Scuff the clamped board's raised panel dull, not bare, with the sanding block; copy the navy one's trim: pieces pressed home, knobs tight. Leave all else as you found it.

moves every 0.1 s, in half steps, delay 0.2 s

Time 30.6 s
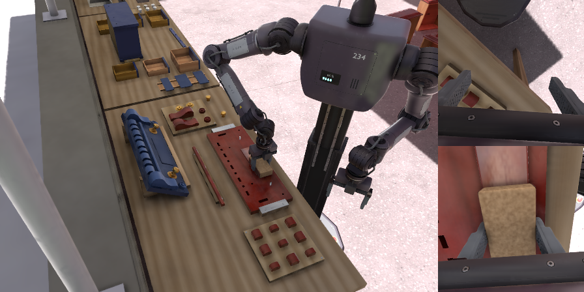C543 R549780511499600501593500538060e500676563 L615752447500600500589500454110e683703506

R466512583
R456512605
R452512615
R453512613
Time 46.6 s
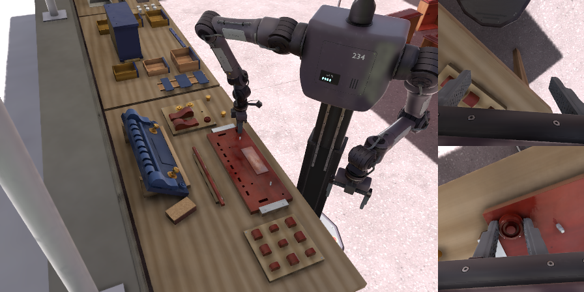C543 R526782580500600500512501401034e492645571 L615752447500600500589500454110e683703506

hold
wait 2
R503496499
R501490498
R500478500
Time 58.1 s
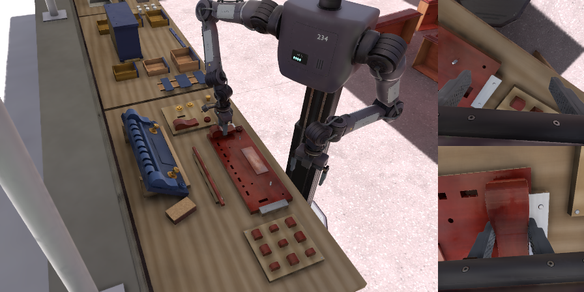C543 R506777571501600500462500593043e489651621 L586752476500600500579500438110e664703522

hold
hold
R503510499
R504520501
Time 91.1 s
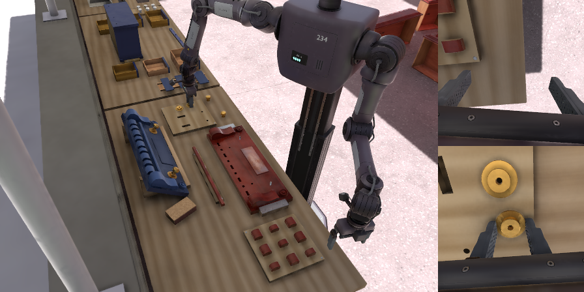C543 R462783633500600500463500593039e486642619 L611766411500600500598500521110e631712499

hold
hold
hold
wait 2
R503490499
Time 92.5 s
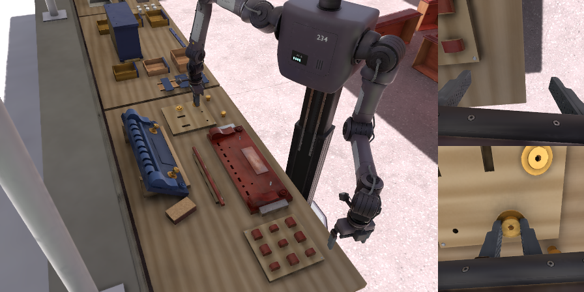C543 R477774617500600501463499593024e490630624 L611766411500600500598500521110e631712499

R590498404
R594498406498500499500
R594496406
R592496405
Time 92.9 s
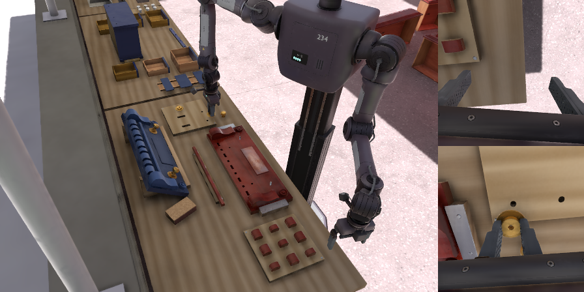C543 R496774596500600500463500593024e488634622 L611766411500600500598500521110e631711499

R592496402
R587496409
R580498419
R562504440
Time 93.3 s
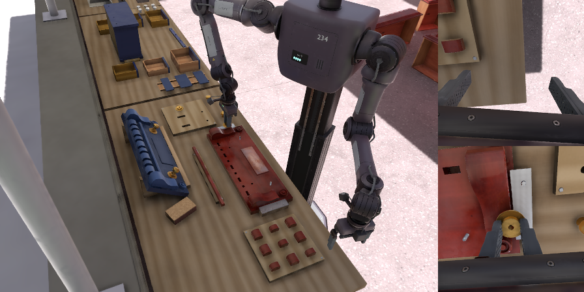C543 R517773574500600500463500593024e483647614 L611766411500600500598500521110e631711499

R534514467e487542458
R513518492
hold
hold
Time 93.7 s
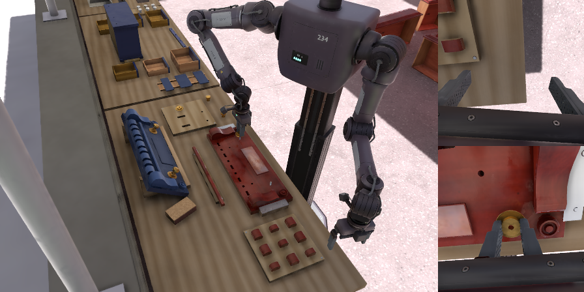C543 R527775563500600500463500593024e480657605 L611766411500600500598500521110e631712499

R502498501
hold
hold
hold
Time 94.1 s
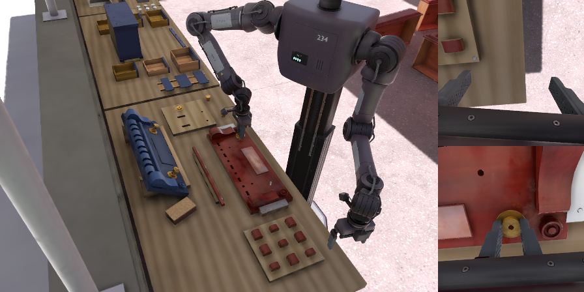C543 R527776563500600500463500593024e480657605 L611766411500600500598500521110e631712499

hold
hold
R502502501
R501508503
R501514503
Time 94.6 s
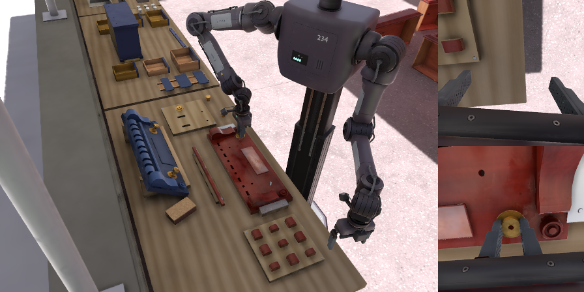C543 R527776563500600500463500593024e480658605 L611766411500600500598500521110e631712499

R502516501
hold
hold
hold
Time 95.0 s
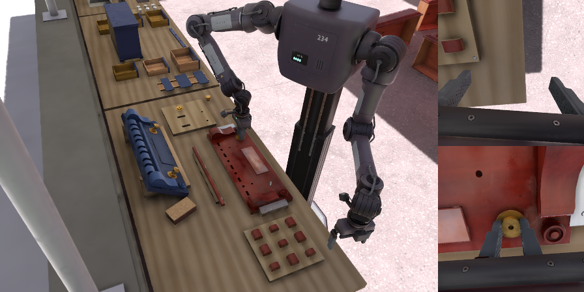C543 R527779563500600500463500593024e480659603 L611766411500600500598500521110e631712499

R502506501
R502514501
R502514501
R502510501
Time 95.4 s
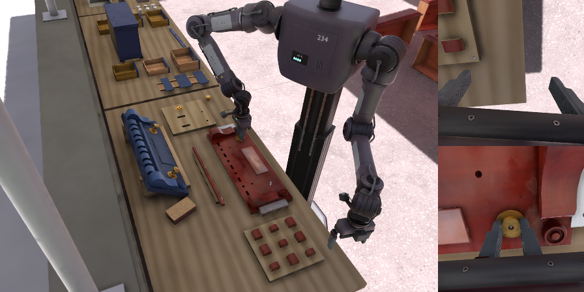C543 R527780563500600500463500593024e480660603 L611766411500600500598500521110e631712499

hold
hold
R502502501500500500515
hold
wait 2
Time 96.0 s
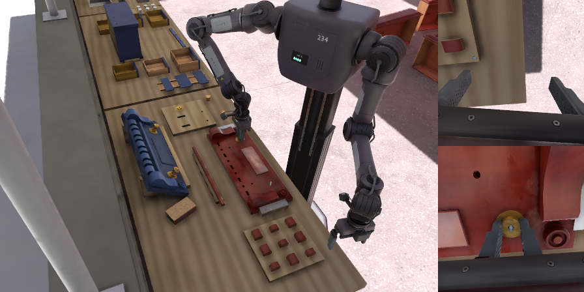C543 R527782563500600500463500593024e480661602 L611766411500600500598500521110e631712499

hold
hold
R501490503
R501474503
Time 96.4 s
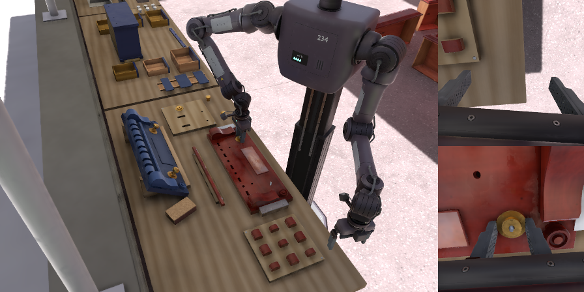C543 R527782563500600500463500593039e480661602 L611766411500600500598500521110e631712499

R497456505500498500500
R489440512500496500500
R467444528499490502500
R438464550499482502500
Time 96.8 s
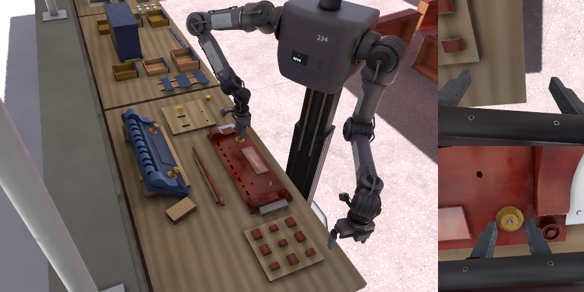C543 R526773564500600500461500592039e481654608 L611766411500600500598500521110e631712499

R418488568500476500500
R407506575500474500500
R405514578500472500500
R405514578500472500500
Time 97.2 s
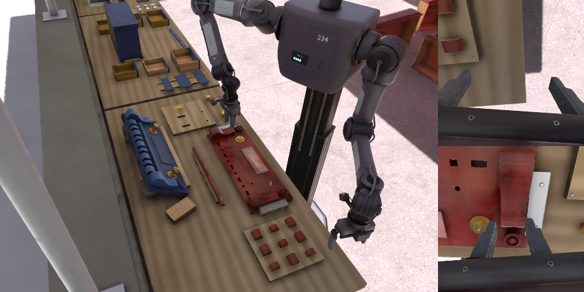C543 R508769578500600500446500584039e486638620 L611766411500600500598500521110e631712499

R405514578500472500500
R406514577500472500500
R405514578502472501500
R406514577501472503500
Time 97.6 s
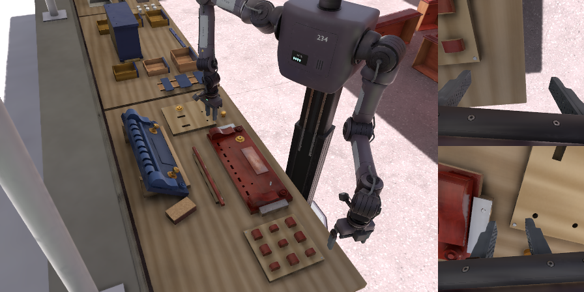C543 R486773595501600500429501571039e489632623 L610766411500600500598500521110e631712499

R406514577499472502500
R407514578500472500500
R411512573500474500500
R418510565500476500500
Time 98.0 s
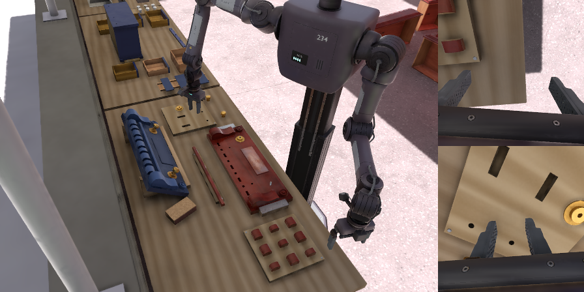C543 R465776613500600500415500553039e488635621 L610766411500600500598500521110e631712499

R436508553501480503500
R460504536501486503500
R479502520
hold
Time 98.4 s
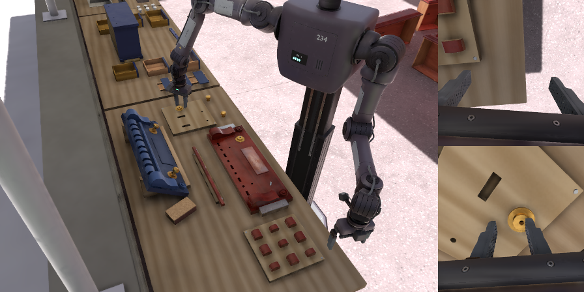C543 R450778624500600499408500540039e485641618 L610766411500600500598500521110e631712499

R502498501
hold
hold
R502506501 L502500501
R500512500
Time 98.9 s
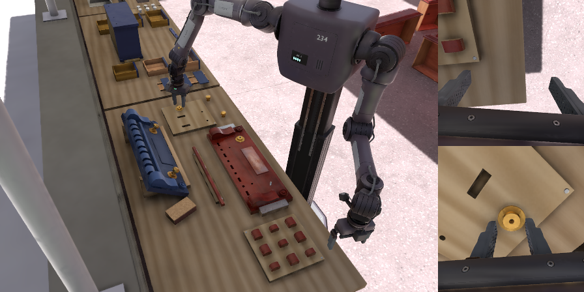C543 R449779625500600500408500539039e485641618 L611766411500600500598500521110e631712499

R501516498
R503514499
R503512502
R503508502
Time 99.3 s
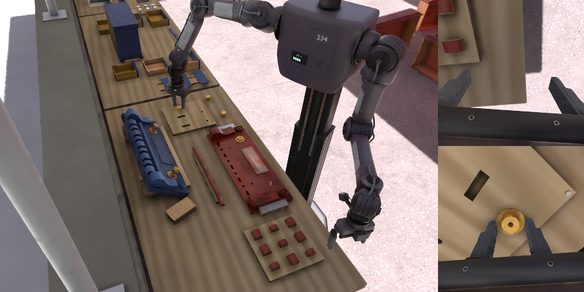C543 R448782625500600499408500539039e484645616 L610766411500600500598500521110e631712499

hold
hold
R502500501500498500461
hold
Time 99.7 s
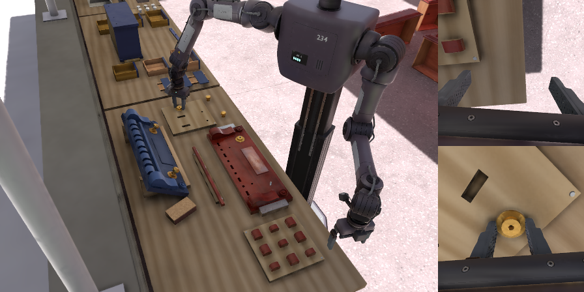C543 R448783625500600500408500540039e484646616 L610766411500600500598500521110e631712499

hold
R503498499
hold
hold
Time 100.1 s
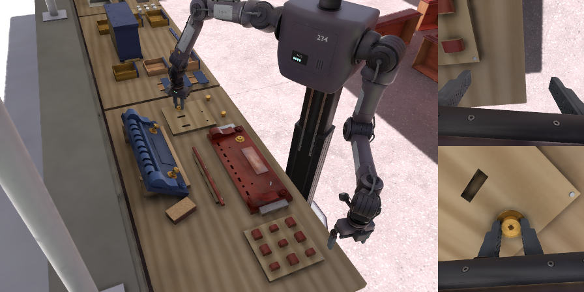C543 R448783625500600500408500539025e484646616 L610766411500600500598500521110e631712499

R503496499
R503482499
R504462498
R509440489
R524430475
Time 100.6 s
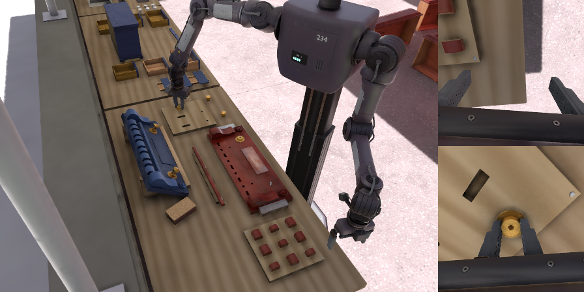C543 R448781625500600500408500539025e485642618 L610766411500600500598500521110e631712499

R547446447
R568468420
R578486405
R581496400
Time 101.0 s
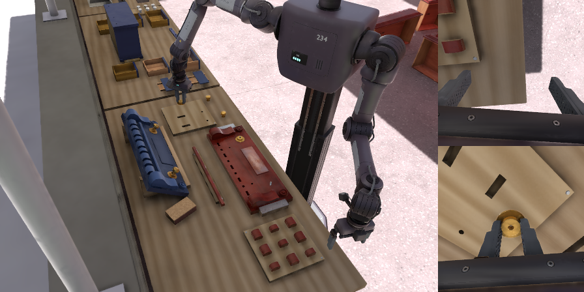C543 R456769616500600500408500539025e490630623 L611766411500600500598500521110e631712499

R581502400
R584502402
R585502401
R584502400
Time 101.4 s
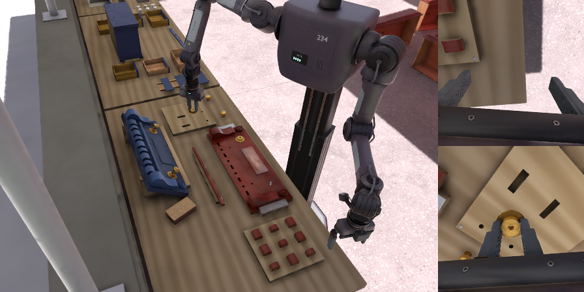C543 R473768594500600500408500539025e489631622 L610766411500600500598500521110e631712499

R584502400
R584500400
R582500398
R582502398e471574440
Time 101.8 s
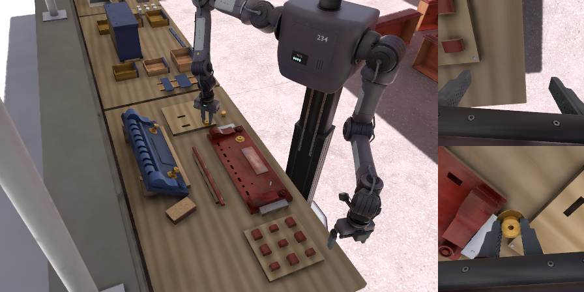C543 R492769572500600500408500539025e484641617 L610766411500600500598500521110e631712499

R583502401
R581500400
R585500401
R585502401
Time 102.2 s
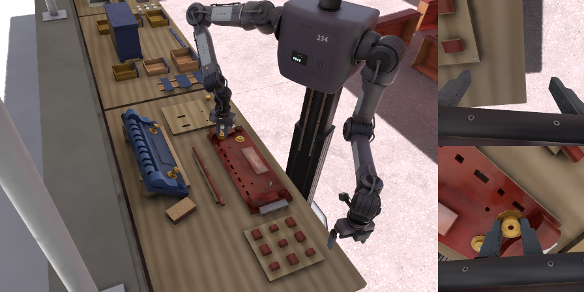C543 R509769549500600500408500539025e479658601 L610766411500600500598500521110e631712499

R583502401
R584500400
R584500400
R584500400e548552371
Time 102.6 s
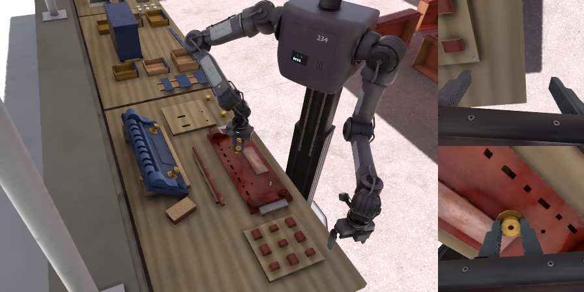C543 R528770526500600500408500539025e481677576 L610766411500600500598500521110e631712499

R585500401e550526360
R583502404e550498356
R571508415500500500500e555494385
R557514432e555504424
